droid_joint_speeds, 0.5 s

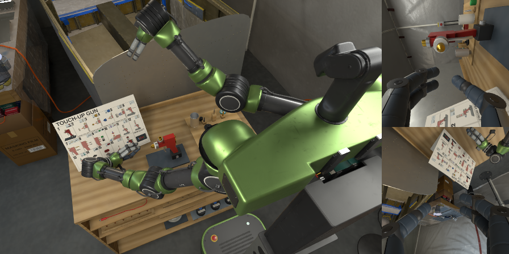R joints -51 86 52 -43 -99 -101, 620 328 1531, 38 41 -83, -79 62 -6, 46, tips 0 -32 146, 12 31 147, -12 31 147. L joints 48 35 47 47 -105 -126, 537 442 1042, 24 -97 2, 18 2 -98, 20, tips 0 19 145, 12 -18 147, -12 -18 146. Torso joints 736. Base. Camera -181 422 2066, 57 -22 -79, -37 -93 -1

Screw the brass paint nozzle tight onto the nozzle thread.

[0.00, 0.00, 0.00, 0.00, 0.00, 0.00, 0.64, 0.000, 0.000, 0.000, 0.000, 0.000, 0.000, 0.000, 0.000, 0.000, -0.10, -0.11, 0.23, 0.08, -0.09, -0.34, 0.84, 0.000, 0.000, 0.000, 0.000, 0.000, 0.000, 0.000, 0.000, 0.000, 0.000, 0.000, 0.000, 0.000]
